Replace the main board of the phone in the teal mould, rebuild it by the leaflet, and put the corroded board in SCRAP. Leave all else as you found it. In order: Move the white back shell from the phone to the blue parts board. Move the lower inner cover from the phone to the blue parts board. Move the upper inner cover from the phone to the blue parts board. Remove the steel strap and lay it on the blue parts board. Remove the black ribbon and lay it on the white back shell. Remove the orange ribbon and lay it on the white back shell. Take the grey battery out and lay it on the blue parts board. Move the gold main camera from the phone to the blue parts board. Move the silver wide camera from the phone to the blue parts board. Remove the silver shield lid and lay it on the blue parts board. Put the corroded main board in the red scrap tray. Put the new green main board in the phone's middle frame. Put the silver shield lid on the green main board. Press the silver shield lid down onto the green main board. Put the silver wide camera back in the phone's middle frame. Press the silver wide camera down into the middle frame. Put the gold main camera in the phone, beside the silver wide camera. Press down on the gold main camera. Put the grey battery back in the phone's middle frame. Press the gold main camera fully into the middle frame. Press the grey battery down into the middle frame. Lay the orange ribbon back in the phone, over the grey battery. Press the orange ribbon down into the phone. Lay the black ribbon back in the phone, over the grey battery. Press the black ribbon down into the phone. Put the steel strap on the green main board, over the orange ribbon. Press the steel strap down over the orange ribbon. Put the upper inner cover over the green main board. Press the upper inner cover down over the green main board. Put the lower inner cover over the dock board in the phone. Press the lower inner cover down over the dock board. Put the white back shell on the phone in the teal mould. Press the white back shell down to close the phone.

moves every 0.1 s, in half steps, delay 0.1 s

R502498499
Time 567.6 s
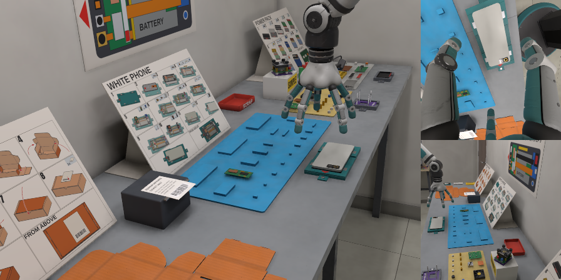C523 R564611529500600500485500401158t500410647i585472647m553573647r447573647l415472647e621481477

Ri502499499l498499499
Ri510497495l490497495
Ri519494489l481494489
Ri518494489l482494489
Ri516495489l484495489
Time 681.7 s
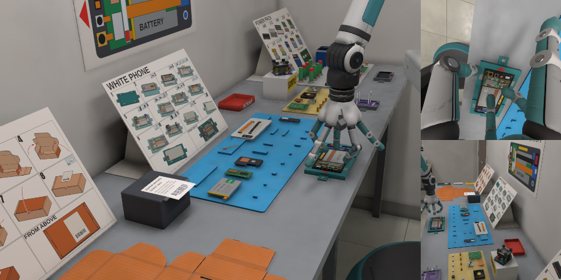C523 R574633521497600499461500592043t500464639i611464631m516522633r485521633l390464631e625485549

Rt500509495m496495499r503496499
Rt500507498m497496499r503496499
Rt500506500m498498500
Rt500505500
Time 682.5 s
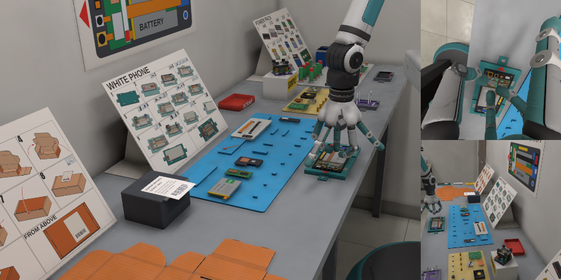C523 R574633521497600499461500592020t500481632i611464631m510514633r490513632l389464631e625485549

Rt500501500i502499498m500499500r500500501l498499498
Rt500502499m499499499r501499499
Rt500504498i499500501m498497498r502497498l500500499
Rt500501501i501500499m501501501r499501501l497499497
hold
Rl497499498
Ri503499497l496499497
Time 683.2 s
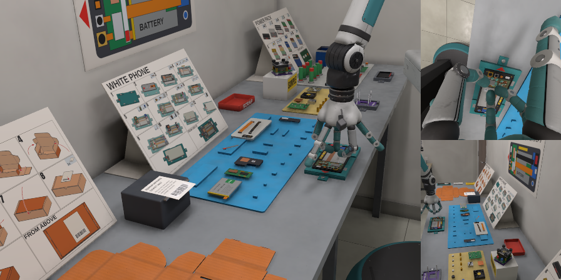C523 R574633521497600499461500592016t500483632i611464631m509513632r491513632l390464632e625485549

Ri503499497l498500498
hold
hold
R504516501l498499498
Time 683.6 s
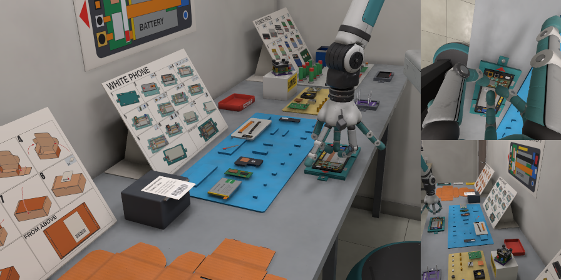C523 R574633521497600499461500592018t500483633i611464631m510513633r490514633l388464630e625485549

R504532501
R502538501
R502536501l499500499
R503528503
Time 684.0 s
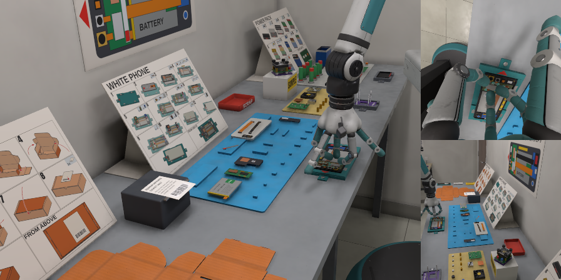C523 R575639521497600499461500592018t500483633i612464630m510513633r490514633l387463629e621488546

R501518502
R501510502l498499498
R502506501
Rl498499498
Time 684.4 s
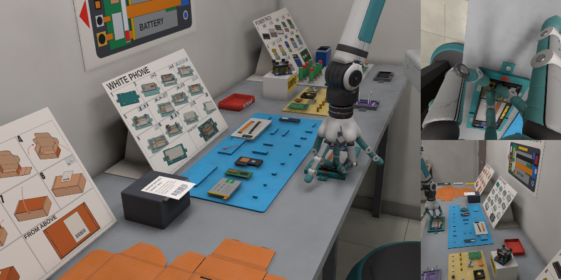C523 R575644521497600499461500592018t500483633i612464630m510513632r490514633l389464631e618491545

hold
hold
Ri501499499m501501501r501500500
Rt500504500m498498501r503497500
Rt500505500m498497501r503496500
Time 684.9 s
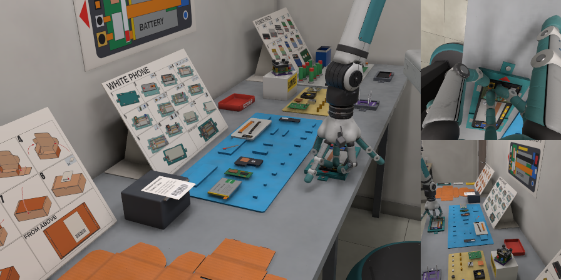C523 R575644521497600499461500592018t500483633i612464630m510513632r490514633l387463629e618491544

Rt500505500i501500499r503496500
Rt500505500m498497501r503496500
Rt500500499m498497501r503496500
Rm498496501r500500499
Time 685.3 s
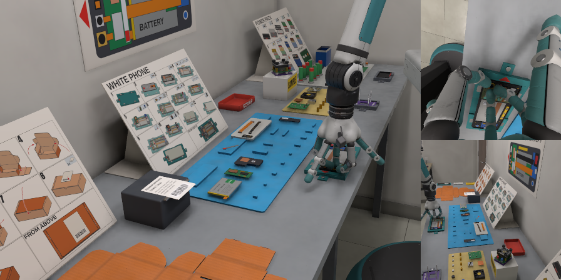C523 R575644520497600499461500592009t500487634i611464630m507510632r492510634l387463629e618491544

Rt500499499m497496500
Rt500502499m500501500r502498498
Rt500506497i500500499m499499499r504496497l502501502
Rt500509494i497501502m498497496r506493495l505502504
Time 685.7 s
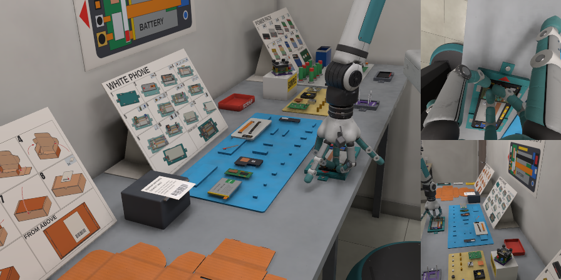C523 R574644521497600499461500592008t500486633i611464631m506508632r492510633l387463629e618491544

Rt500509494i494502505m496495496r506492494l507502506
Ri494502505l506502505
Ri496501503l506502505
Rr506491493l506502505
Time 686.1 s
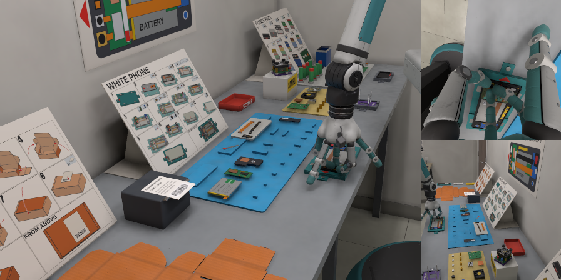C523 R575644521497600499461500592008t500487633i602467638m506509632r492510633l394466635e618491544

Ri499500501l506502504
Rl506502504
hold
Rl506502503
hold
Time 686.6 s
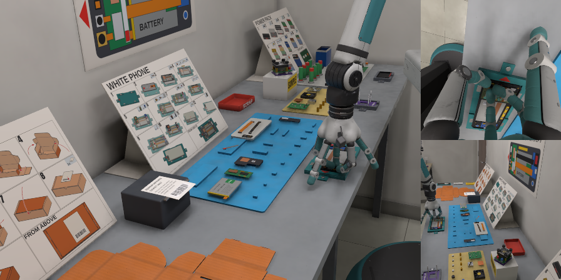C523 R575644521497600499461500592008t500487633i600467640m506509632r492510633l401468640e618491544

Ri499500500m497495496l505502503
Rl505502503
Ri498501501l505501502
Ri495502503l503501501
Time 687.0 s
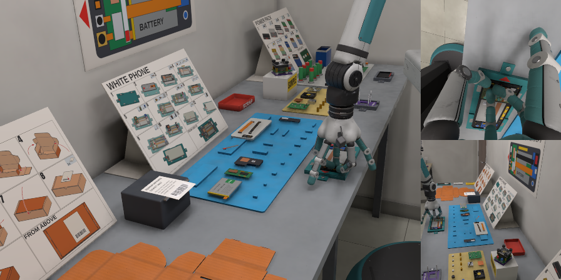C523 R575644521497600499461500592008t500487633i599467640m506509632r493510633l408471644e618491544

R503500503
R503498503
Ri497501502r506491492
R503496503
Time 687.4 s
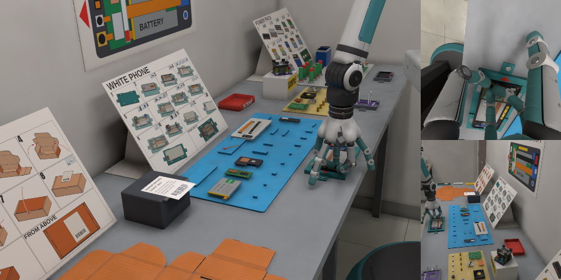C523 R575644521497600499461500592008t500487633i594469643m506508632r493510634l410471645e618491544

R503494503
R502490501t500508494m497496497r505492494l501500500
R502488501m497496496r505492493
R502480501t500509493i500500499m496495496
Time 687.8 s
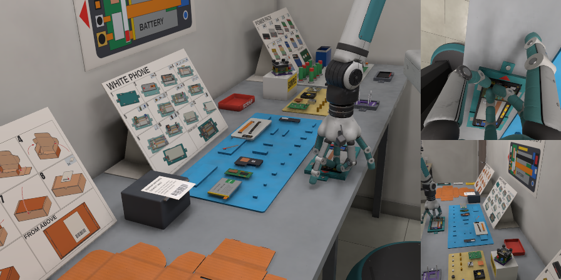C523 R575643521497600499461500592007t500487634i593470644m507508632r493509633l411471645e618491545

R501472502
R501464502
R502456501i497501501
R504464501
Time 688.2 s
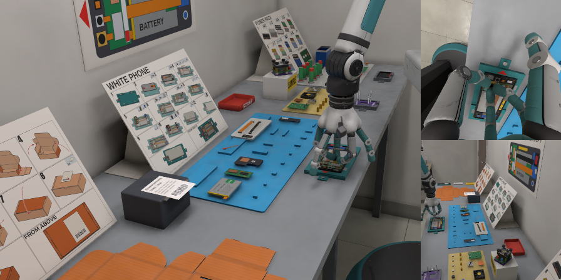C523 R575637521497600499461500592002t500491631i592470643m507506631r494506631l411471645e622487547

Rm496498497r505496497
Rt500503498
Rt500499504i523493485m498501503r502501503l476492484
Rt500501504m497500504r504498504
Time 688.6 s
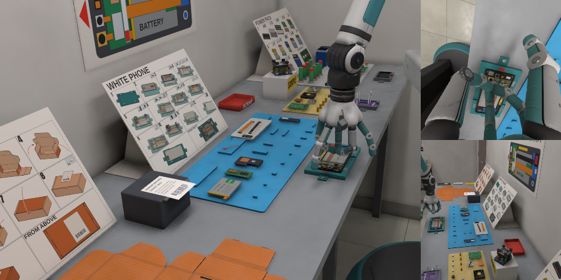C523 R575634521497600499461500592000t500493629i590471644m506505630r494504631l411471645e625485548

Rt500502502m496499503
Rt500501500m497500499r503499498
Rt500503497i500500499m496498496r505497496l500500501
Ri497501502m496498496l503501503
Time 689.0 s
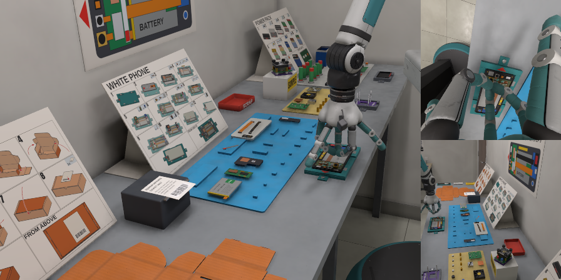C523 R575634521497600499461500592000t500493633i612464630m506505634r494505635l388464629e625485548

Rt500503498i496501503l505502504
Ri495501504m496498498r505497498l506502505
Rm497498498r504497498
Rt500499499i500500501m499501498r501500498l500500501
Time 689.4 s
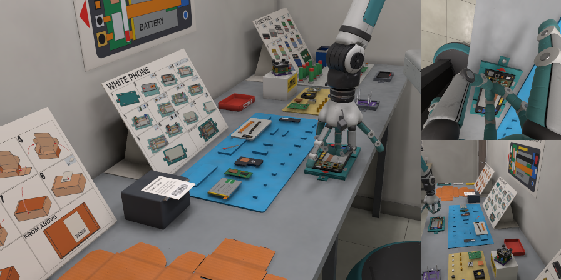C523 R575634521497600499461500592000t500493633i607465634m507505634r494505635l393465634e625485548

R499498502t500494500i504499497m502506499r497506498l496499497
Rt500491500i506498495m504509499r495510499l494498494
Rt500492500r496508498l495498495
Rt500495500i503499497
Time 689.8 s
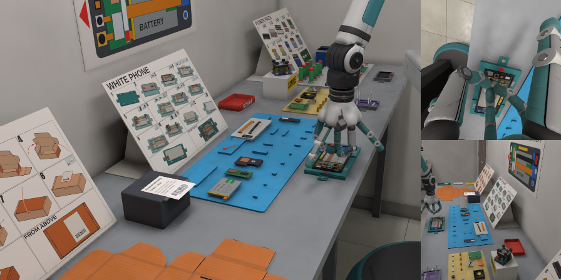C523 R574634521497600499461500592011t500486633i611464631m509511632r491511634l390464632e625485548

hold
Rm500501500r500501500
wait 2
R504496501501500496500
R504494501502500494500
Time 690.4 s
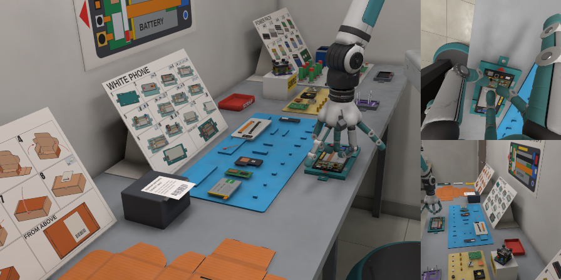C523 R575634521497600499461500592018t500483633i613463629m510514633r490514632l388463629e625485548

R502494501
hold
hold
hold
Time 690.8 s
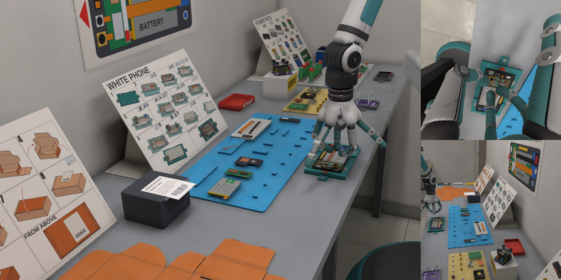C523 R575633521500600500461500592018t500483633i613463629m510514633r490514633l388463629e625485548

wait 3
R504514509500498500500
R503528518499498502500
R503536518499498504500
R504536514
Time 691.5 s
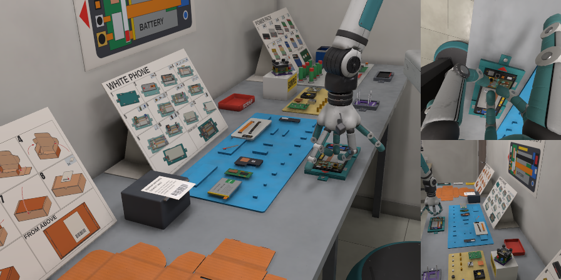C523 R575637523499600500460500592018t500483633i613463629m510514633r490514633l388463629e623487548

R504528509
R501520504
R502512501
R504508501
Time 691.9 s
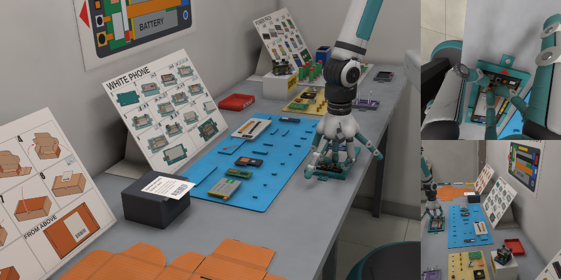C523 R575643524498600499459500591018t500483633i613463629m510514633r490514633l388463629e618490546

hold
hold
Rr499501501
hold
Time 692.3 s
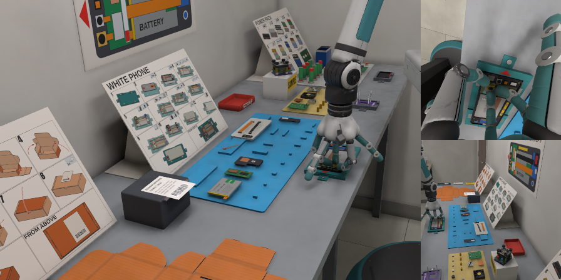C523 R575644524498600499459500591018t500483633i613463629m510514633r490514632l388463629e618491546

hold
Rt500502500m498498500r501499501
Rt500505500m497496500r502497501
hold
Rm497496500r503496501
Rt500499499m497496500r503496500
Rt500502499m499499499r500499500
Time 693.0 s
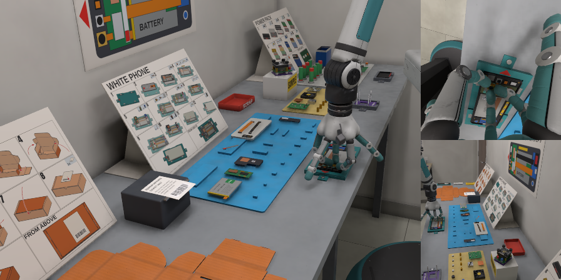C523 R575644524498600500459500591011t500486634i613463629m508511633r492511632l388463629e618490546

Rt500505497i497501503m499498497r501499498l502501503
Rt500506496i494502505m498499497r501499498l505502505
Ri494502505l506502505
R501498502t500504497i494502505m498498498l506502505
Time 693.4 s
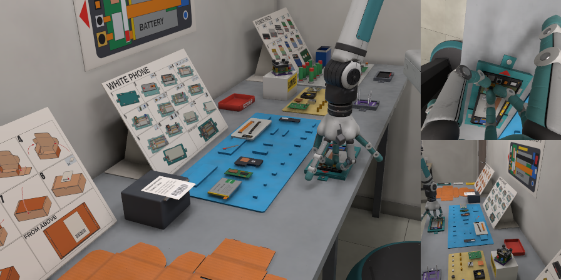C523 R575644524498600500459500591010t500487633i610464631m508510632r492511632l389464631e618491546

Ri494502505l506502505
R502496501i494502505l506502505
R502496501t500503498i494502504r502497498l506502504
R501494502i494502504l505502503
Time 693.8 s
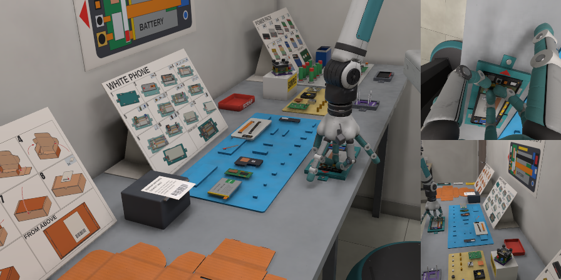C523 R575644524498600499459500591010t500487632i603466637m507511633r492511632l396466637e618490546

R501494502
R502490501t500503499i495502503l505502503
R502484501
R502476501r502497497l505501503
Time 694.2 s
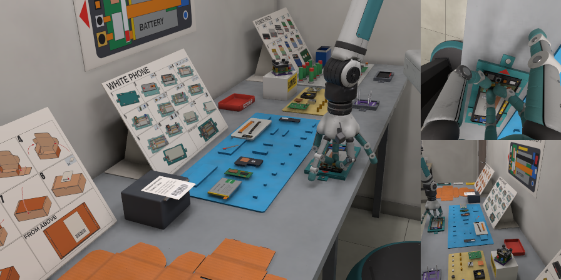C523 R575642524498600499459500591010t500487632i597468641m507511632r492511633l402468640e619490547

R501466502
R501458502
R502458501
R502476501
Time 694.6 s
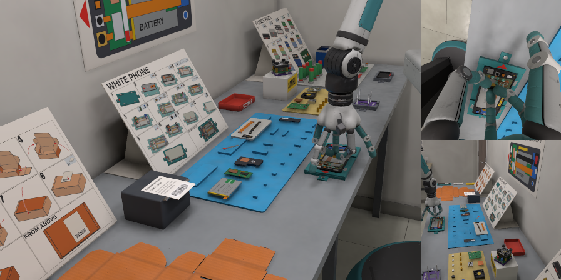C523 R575636524498600499459500591010t500488633i595469642m507511632r492511633l406469643e623486549

hold
hold
hold
hold
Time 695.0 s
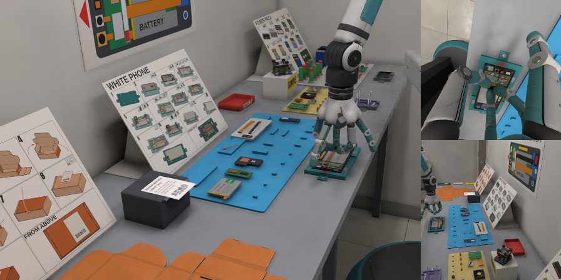C523 R575633524498600499459500591010t500488633i595469642m507510632r492511633l406469643e625485550

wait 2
R483498516
R460498530
R435498546i499500501r503496496
R416498559
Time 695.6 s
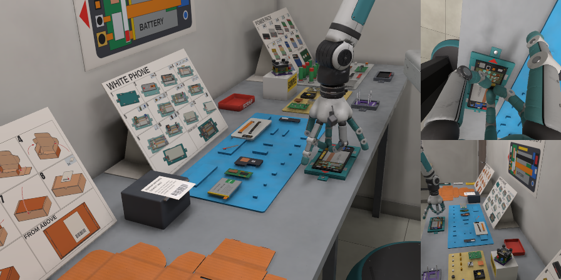C523 R569633528499600499459500591010t500488633i595469642m507510632r492511633l406469643e623485551

R403498568
R400500571
R410514566t500502499i501500499
R426528554
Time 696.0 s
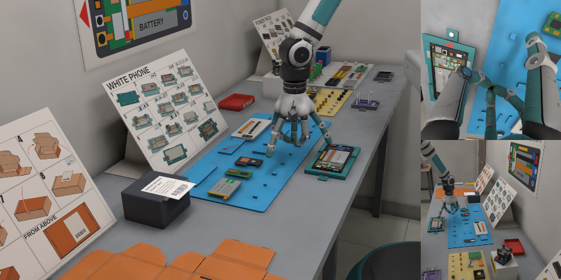C523 R547633542499600499459501591010t500488633i594469643m507510632r492511632l406469643e613491558

R458542531
R486548513i499500500
R499538502
R502522501
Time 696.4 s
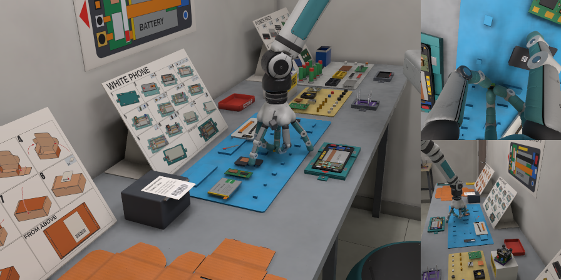C523 R539643548499600499459500591010t500487633i594470643m507510632r492511632l406469643e603499560

R504512501
R504508501
hold
hold
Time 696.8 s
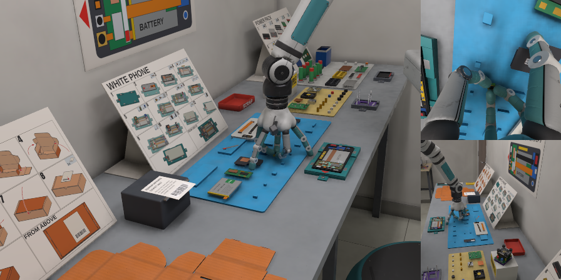C523 R539646548498600499459500591010t500487633i594469642m507510632r492511632l406469643e601501560

R502502501t500502499m499499499r503497497
Rt500501500m499499500r501499499
Rt500499500m500501500r500501500
Rr499501500
Rt500499500m501501500
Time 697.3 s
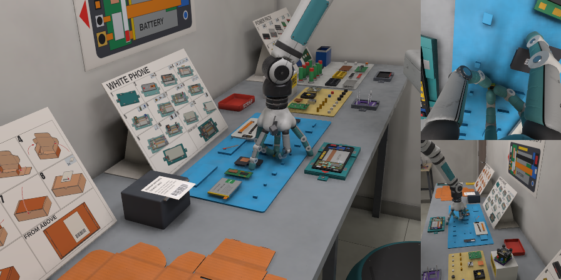C523 R539646548498600499459500591011t500487633i594469643m508511633r492511632l406469643e601502560

Rt500498500m501501500r499501500
Rt500497500i501500500m502502500r498502500
Rr499501500
hold
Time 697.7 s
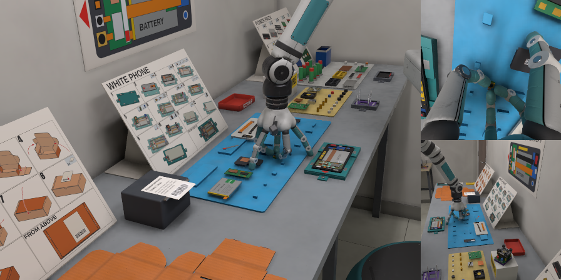C523 R539646548498600499459500591014t500485633i594469643m509512633r491513632l406469643e601502560

hold
hold
R504496501
R504490501i501500499
R504482501
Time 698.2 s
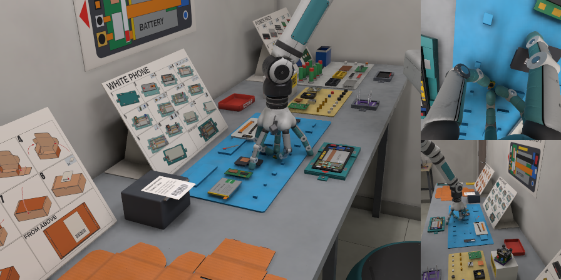C523 R539645548498600499459500591017t500483633i594469643m510513633r490513632l406469643e601501560

R501474502t500499500i506498496l494498496
R501480502i511496493l488496492
Ri514495490l487496491
Ri512496491l488496491
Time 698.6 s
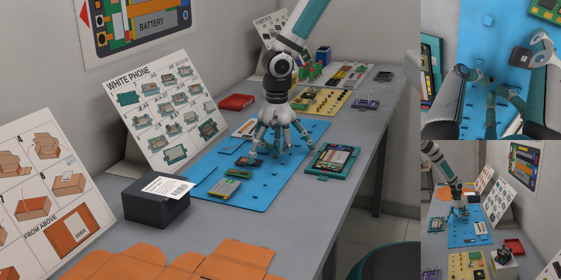C523 R539642548498600499459500591017t500483633i602467638m510513633r490513632l399467638e603499560

Rt500500499l491497493
R502494501t500503499i505498495m499498500r501499500l493498494
R504476499t500503498i502499498m499498499r501499499l497499497
R512458495t500506496i498501502m497496496r503496497l501501501
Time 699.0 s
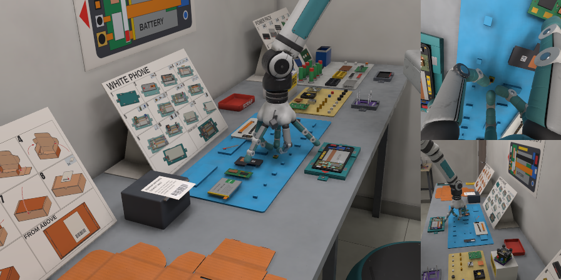C523 R539641548499600499459500591016t500484632i611464630m509513633r490513632l388463630e603499560

R536454475499502502500t500501500i501500499m499499500r500499500l499500499
R561464453500506500500t500503498i498501502m498497498r502497498l499500499
R581480436500506500500t500498503i502499498m501501502r500501502l497499497
R592492429500506500500l496499496
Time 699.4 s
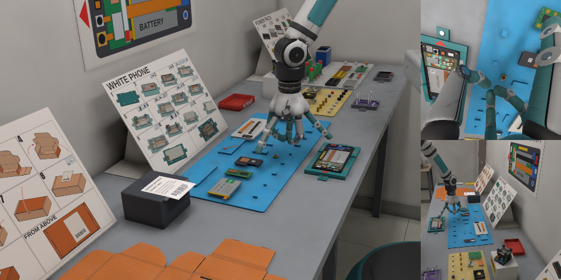C523 R549633541498600500462500592009t500487630i611464631m507510631r492511631l391465633e611492558

R593496431498506499500t500498502l496499496
R582498439498506499500
R563502456l498499498
R544508469498504499500
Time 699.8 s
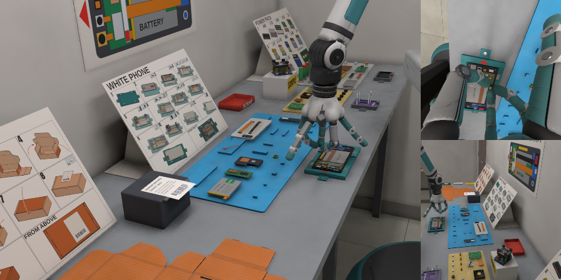C523 R567632526497600500466499594012t500486633i612463629m508511632r492512633l391465632e621486552

R521504485
R507500498500500500500l496499496
R502498501
hold
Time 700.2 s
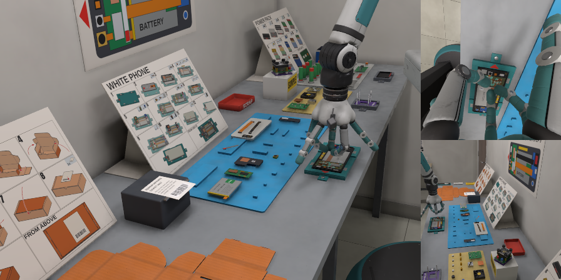C523 R571633523497600499467500594012t500486633i612463629m508511632r492512633l391465632e623486549

Rl498499498
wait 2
R501514502l496499496
R501530502
R501538502
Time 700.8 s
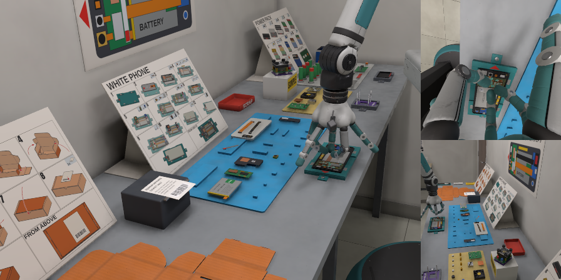C523 R571636523497600499467500594012t500486633i612463629m508511632r492512633l391465632e622487549

R502538501
R502528501
R501518502
R501510502
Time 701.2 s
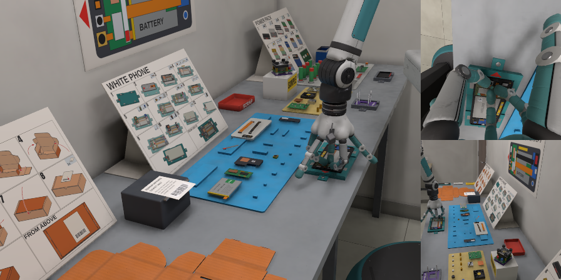C523 R571643523498600499467500594012t500486633i612463629m508511632r492512633l390465632e617491546

R502506501
R502502501
Rr499500500
hold
Rm500501500
Rt500501500m499499500r500499500
Rt500505500m497497500r502496500
hold
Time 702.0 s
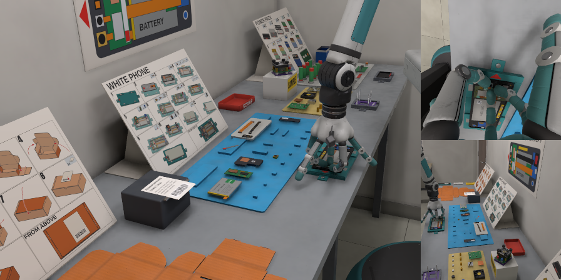C523 R571644523497600499467500594012t500486632i612463629m508511632r492512632l390465632e616492546

Rt500499500m497496500r503496500
R503502505m497496500r503496500
Rt500501499m500500499r501500499
Rt500506497i498501502m498499498r503498497l498499498
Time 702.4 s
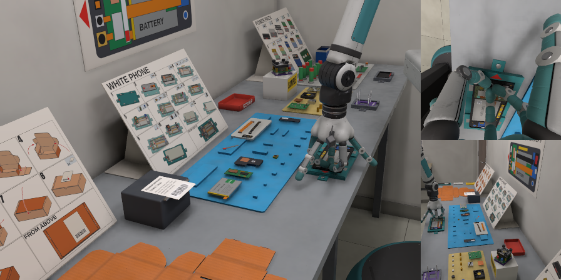C523 R571644523497600499467500594006t500486633i612463629m506507633r493507633l390465632e616492546

Rt500511494i495502505m496497496r504496495l501500501
Rt500511493i494502505m494494494r506494493l504501504
R503500503i494502505r506493493l506502505
R503498503i494502505l506502505
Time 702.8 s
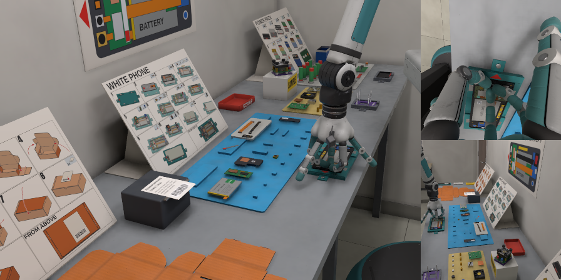C523 R571644523497600499467500594006t500488633i609465633m507508632r493508633l392465634e616492546

Ri494502505l506502504
R501496502i494502504m494493493
R501494502i494502504
R503494503i495502504l505502503
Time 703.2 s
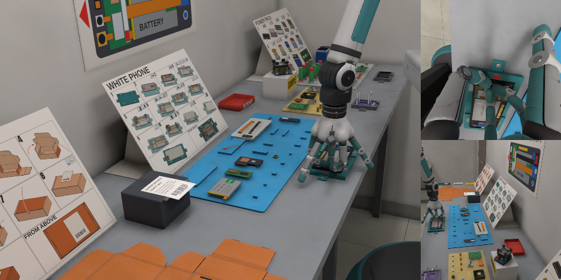C523 R571644523497600499467500594006t500488633i602467638m507508632r493508633l400468639e616492546

R503490503i493502504l506502504
R501486502i495501503l507502504
R501478502i499500500
R501468502i499501500
